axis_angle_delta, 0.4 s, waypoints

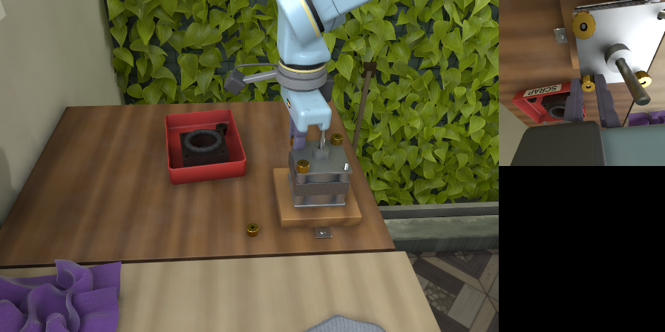R 514 -299 104, 0 0 -100, -12 99 0, 15. Camera 618 215 463, -5 -77 -63, -100 6 1

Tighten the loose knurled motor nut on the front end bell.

position: -0.2 0.6 0.0; rotation: 0.00 0.01 -1.00 55.3; gripper: 0.0
